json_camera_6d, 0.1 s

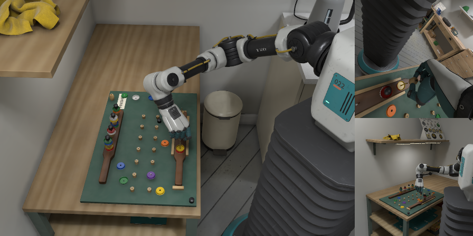R 8 69 1249, -1 70 71, 65 54 -53, 7, tips 18 31 107, 18 61 108, 6 45 63, -10 43 56, -22 42 51. Base. Camera 1048, 0 -70 -71
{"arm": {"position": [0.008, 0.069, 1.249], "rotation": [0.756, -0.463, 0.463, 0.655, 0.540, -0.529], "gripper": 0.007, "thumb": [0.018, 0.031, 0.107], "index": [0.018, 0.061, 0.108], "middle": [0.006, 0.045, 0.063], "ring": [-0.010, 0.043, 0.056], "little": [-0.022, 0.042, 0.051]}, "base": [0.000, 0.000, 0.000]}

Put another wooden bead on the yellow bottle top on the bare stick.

{"arm": {"position": [0.008, 0.069, 1.251], "rotation": [0.756, -0.463, 0.463, 0.655, 0.540, -0.529], "gripper": 0.000, "thumb": [0.019, 0.036, 0.104], "index": [0.019, 0.055, 0.105], "middle": [0.007, 0.045, 0.063], "ring": [-0.011, 0.042, 0.057], "little": [-0.022, 0.042, 0.051]}, "base": [0.000, 0.000, 0.000]}
